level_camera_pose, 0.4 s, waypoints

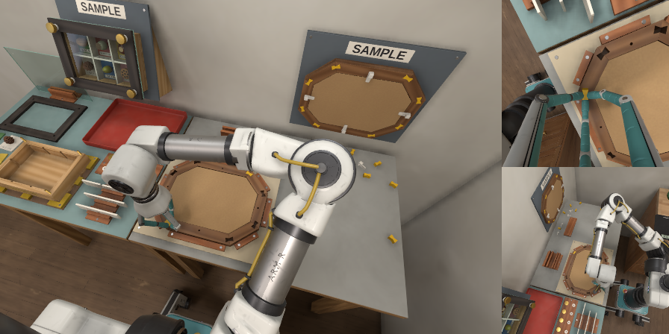R -232 694 254, 0 100 0, 92 0 40, 5, tips 0 -10 199, 8 5 199, -7 4 198. Base. Camera 1583, 1 84 55, 100 -1 0
R442673313500600500592500540005t500500500i500500500m500500500 B500500500

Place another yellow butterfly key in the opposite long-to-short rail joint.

R442674313500600500592500540010t500498500i503502500m497501500
